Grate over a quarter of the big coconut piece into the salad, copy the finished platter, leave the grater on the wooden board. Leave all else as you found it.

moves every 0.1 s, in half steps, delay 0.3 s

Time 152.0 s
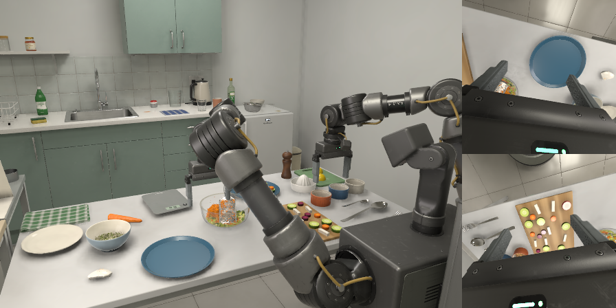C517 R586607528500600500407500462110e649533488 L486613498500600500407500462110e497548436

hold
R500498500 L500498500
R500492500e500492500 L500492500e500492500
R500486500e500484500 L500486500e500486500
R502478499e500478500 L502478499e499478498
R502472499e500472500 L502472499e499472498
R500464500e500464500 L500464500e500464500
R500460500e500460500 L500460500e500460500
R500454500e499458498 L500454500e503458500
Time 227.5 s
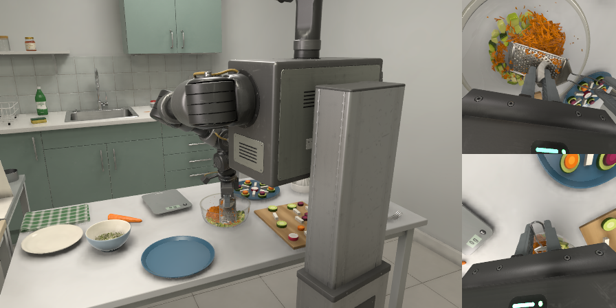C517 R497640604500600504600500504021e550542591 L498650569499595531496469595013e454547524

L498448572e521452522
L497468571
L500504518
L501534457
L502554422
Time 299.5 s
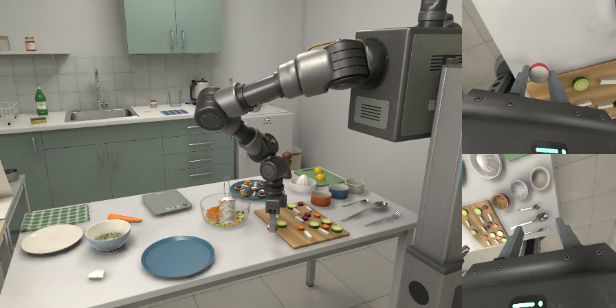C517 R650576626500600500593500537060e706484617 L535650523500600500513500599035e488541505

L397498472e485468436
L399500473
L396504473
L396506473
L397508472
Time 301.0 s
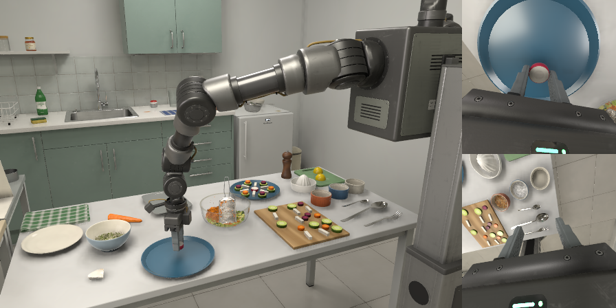C517 R650576626500600500593500537060e706484617 L459655503500600500513500599035e481533476

hold
hold
L503518500
L507538499
L507542499
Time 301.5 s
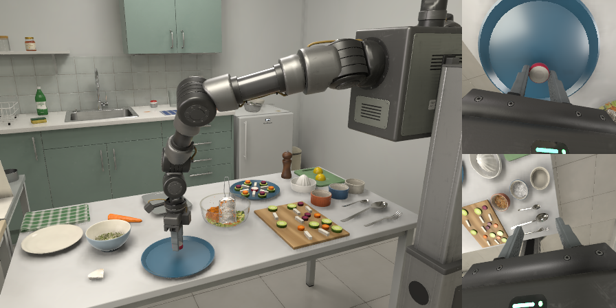C517 R650576626500600500593500537060e706484617 L459655503500600500513500599035e481533476

L503536500500500500510
L500520500
hold
hold
hold
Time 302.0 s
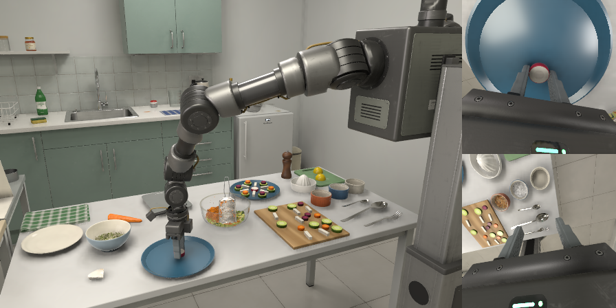C517 R650576626500600500593500537060e706484617 L460663503500600500513500599035e483539480

hold
hold
hold
hold
hold
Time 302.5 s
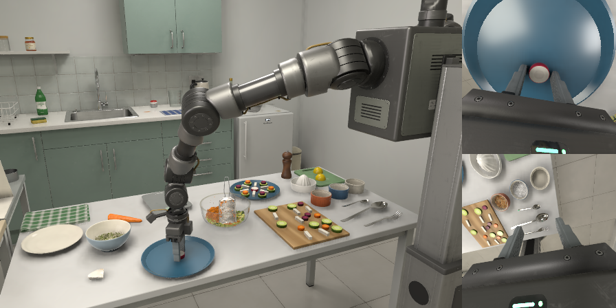C517 R650576626500600500593500537060e706484617 L460664503500600500513500599045e483540480

L510468505500502500500
L523440512500506500500
L550440528500512500500
L577458542500516500500
L591472551500516500500
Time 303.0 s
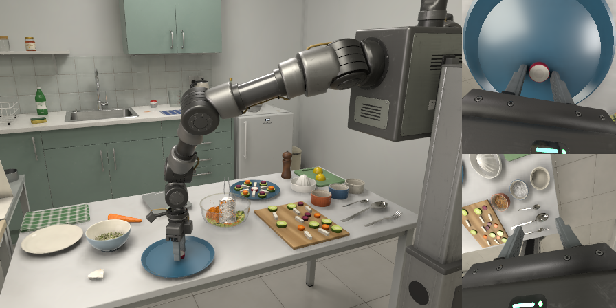C517 R650576626500600500593500537060e706484617 L460661503500600500514500599045e482538479

L594478552500514500500e498490525
L595484553499518498500e500496540
L594488552499524498503e503504547
L594490552500526500500e506508550
L594492552502524499504e509512558
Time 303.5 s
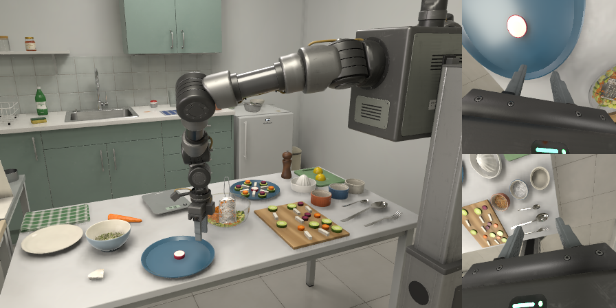C517 R650576626500600500593500537060e706484617 L480650514499600500526500597045e480530478

L597494552500522497500e513512568
L594496552499522498500
L595498553500522500500
L597500552500524500503
L595502550500522500500
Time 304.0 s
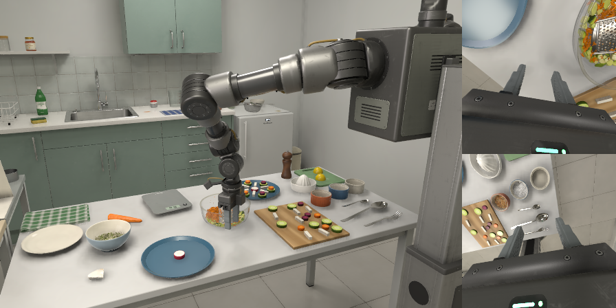C517 R650576626500600500593500537060e706484617 L503648526500600500545500589049e482532493

L594504552500522500500
L595508553500520500500e554526591
L592512550500518500500e559524589
L580514545500516500500e558522574
L567516535500514500500
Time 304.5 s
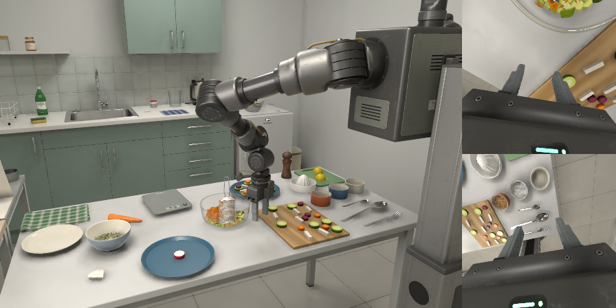C517 R650576626500600500593500537060e706484617 L531648542500600500564500577052e491539515

L538510520
hold
hold
hold
hold
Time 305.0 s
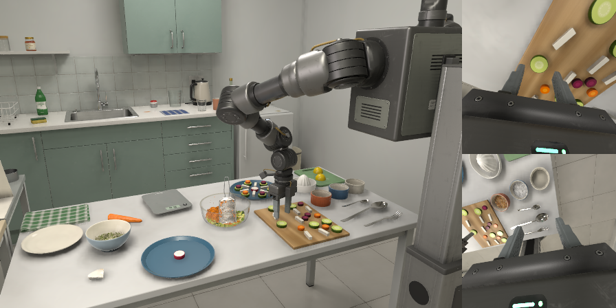C517 R650576626500600500593500537060e706484617 L550651552500600500574500567052e505544532

hold
hold
hold
hold
hold
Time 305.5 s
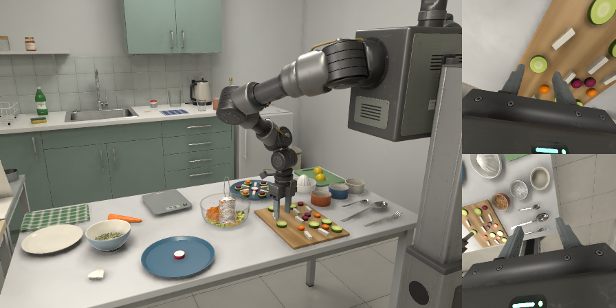C517 R650576626500600500593500537060e706484617 L550651552500600500574500568052e505544532

L500524497
L500546497500500500496
L499550496
L499542498
L499526498500500500496
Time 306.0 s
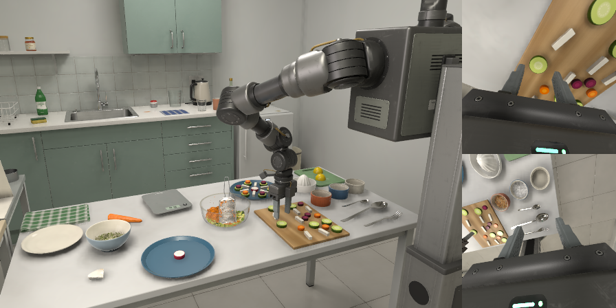C517 R650576626500600500593500537060e706484617 L550653552500600500574500568052e505545532

hold
L501500502502500499496
hold
L500498500500500500496
hold
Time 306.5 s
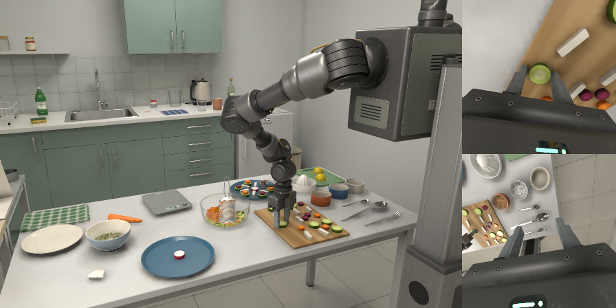C517 R650576626500600500593500537060e706484617 L550662552500600500574500568044e508551531

hold
hold
L500500500500500500496
L499496498
L491470492
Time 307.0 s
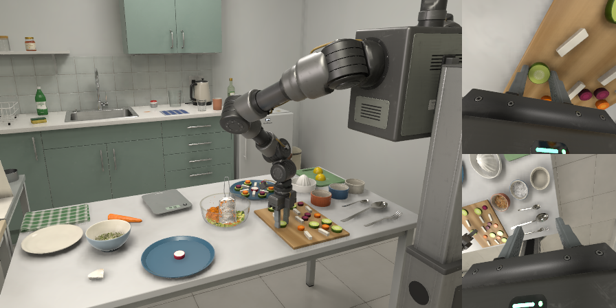C517 R650576626500600500593500537060e706484617 L550662552500600500574500568038e508551531

L479444481
L454446461e448452463
L430462442e437456438
L418476431e436464418
L414484429e442468410
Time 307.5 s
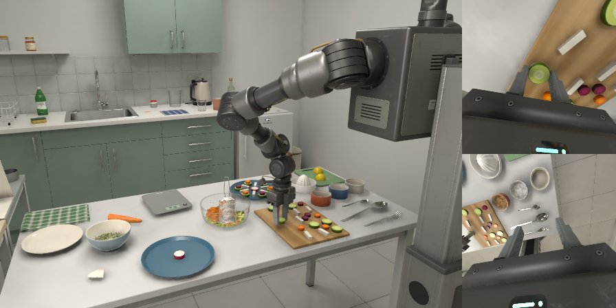C517 R650576626500600500593500537060e706484617 L548656550500600500574500568037e504547529

L414490429e448472402
L418494431e456484390
L416496429
L412498430
L414500429
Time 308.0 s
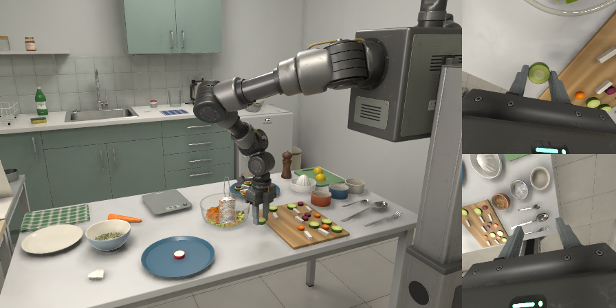C517 R650575626500600500593500537060e706484617 L529649535500600500574500568037e488537507

L415502431
L414502429
L415504431
L415508431
L416510432
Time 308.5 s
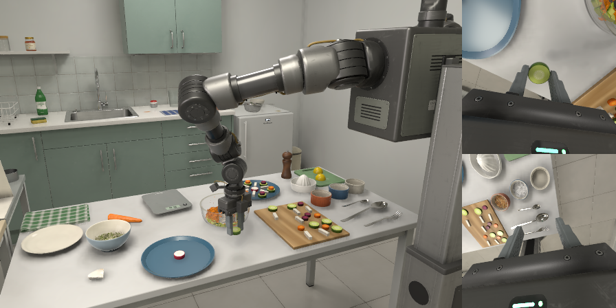C517 R650576626500600500593500537060e706484617 L503649514500600500574500568037e481532480

L415514431
L417518434
L424520438
L439518450
L467510473
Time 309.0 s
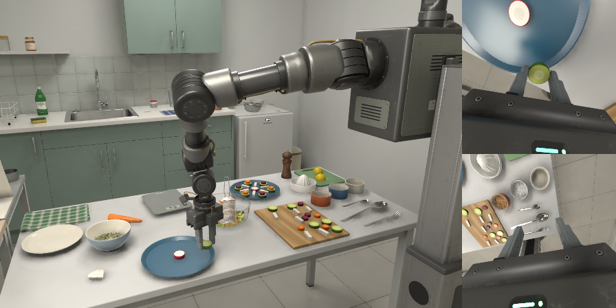C517 R650576626500600500593500537060e706484617 L480651496501600500574500568037e480528464

hold
L500498500
hold
hold
hold
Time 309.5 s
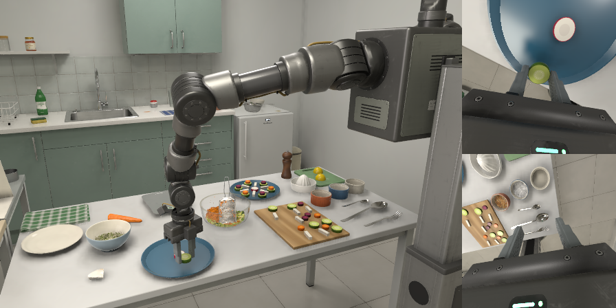C517 R650575626500600500593500537060e706484617 L467655485500600500574500568037e481529461

hold
hold
L501520502
L501538502
L500542500
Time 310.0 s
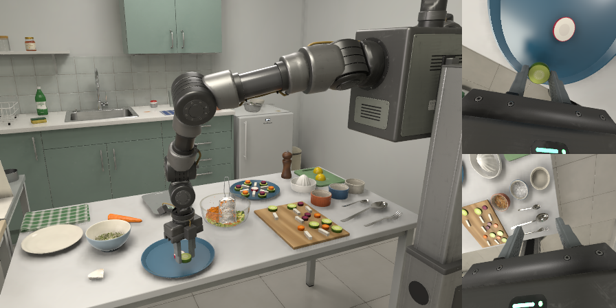C517 R650576626500600500593500537060e706484617 L467655485500600500574500568037e481529461

L500534500500500500511
L502520499
hold
hold
hold
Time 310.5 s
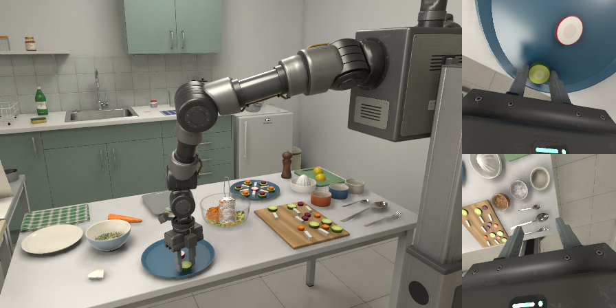C517 R650576626500600500593500537060e706484617 L467662485500600500574500568037e482535466

hold
hold
hold
hold
L504466505
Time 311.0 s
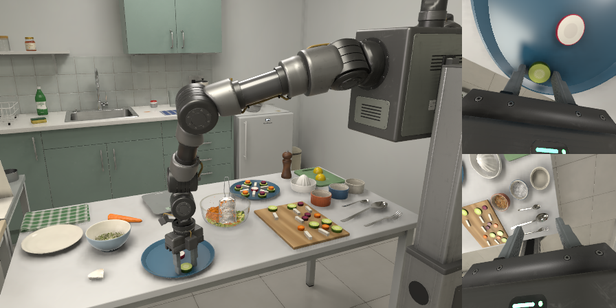C517 R650576626500600500593500537060e706484617 L468664485500600500574500568048e482536466

L510434515
L527422535
L542424553
L550430565
L552434571
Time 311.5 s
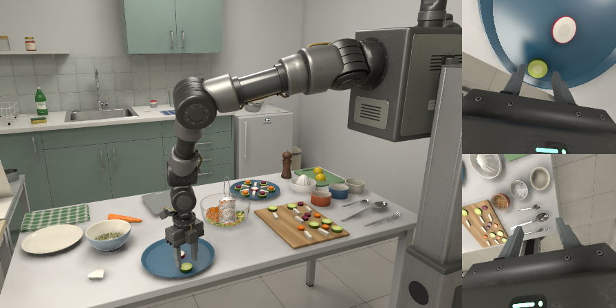C517 R650576626500600500593500537060e706484617 L468657487500600500574500568048e481530463

L555446574
L560458580e493496548
L564468582e493500563
L564474585e496504572
L565482586e499510582
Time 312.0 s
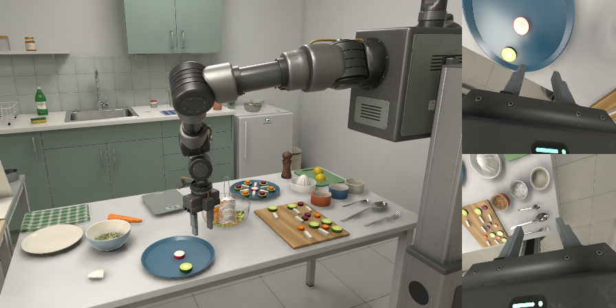C517 R650576626500600500593500537060e706484617 L481639503500600500574500568048e480523462

L565488586500500500503e504512591
L565490586
L567492585
L567496585
L565500586
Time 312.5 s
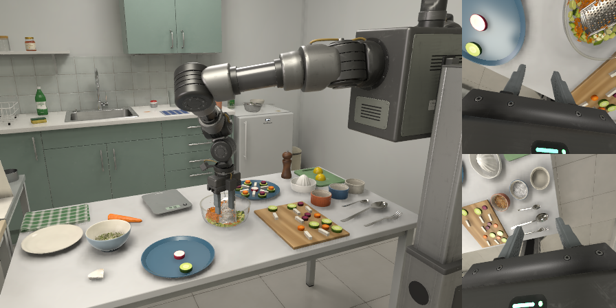C517 R650576626500600500593500537060e706484617 L499632526500600500574500568048e479524482

L564506585
L565510586
L566518583e549518598
L564524582
L561530582
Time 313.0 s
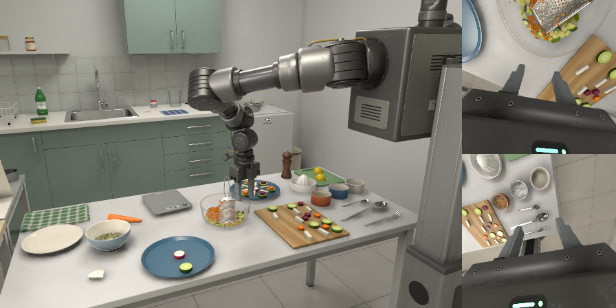C517 R650576626500600500593500537060e706484617 L516632549500600500574500568051e486529508

L560538580
L559544579
L556552573
L549552564
L539546549
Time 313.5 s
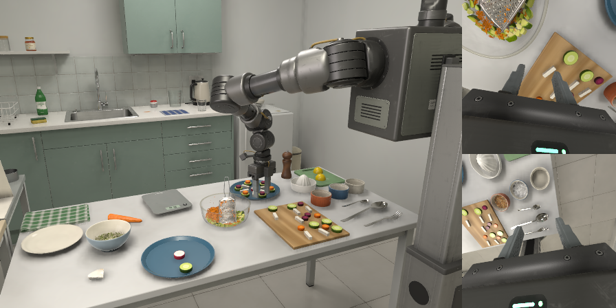C517 R650576626500600500593500537060e706484617 L533639571500600500574500568051e501536532

L522528529
hold
hold
hold
hold
